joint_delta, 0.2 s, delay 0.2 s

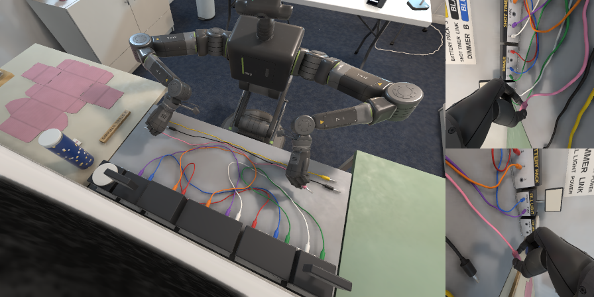R joints 112 57 -99 123 40 -93 40, 542 -319 70, 12 -66 -74, 98 19 0, 3, tips 15 35 123, 16 60 125, 7 44 65, -10 42 57, -22 41 52. L joints 128 62 -119 128 40 -79 41, 531 331 60, 21 64 -74, -95 32 0, 1, tips 15 -36 124, 16 -59 125, 7 -44 67, -10 -40 59, -21 -40 54. Torso joints 136. Base. Camera 872 182 789, -44 -22 -87, -40 91 -3

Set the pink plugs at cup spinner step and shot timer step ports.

R537576536455570696271497t501509497i501490497m500501498r500500500l500501499 L532417547439583591400499t502486495i502513495m500500496r500499498l500499497 T499 B500500500
